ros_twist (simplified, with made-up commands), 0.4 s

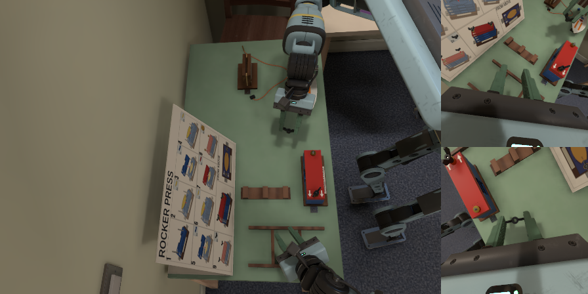R 455 -133 116, 21 42 -88, 90 -44 0, 35. L 538 191 142, 24 -75 -61, -95 -30 0, 29. Base. Camera 617 366 1093, 5 -44 -90, -98 14 -12

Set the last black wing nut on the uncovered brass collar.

right_twist: {linear: {x: -0.129, y: 0.160, z: -0.002}, angular: {x: -0.01, y: -0.01, z: 0.24}}
right_gripper: {position: 0.000}
left_twist: {linear: {x: 0.000, y: 0.000, z: 0.000}, angular: {x: 0.00, y: 0.00, z: 0.00}}
left_gripper: {position: 0.029}
cmd_vel: {linear: {x: 0.000, y: 0.000}, angular: {z: 0.000}}
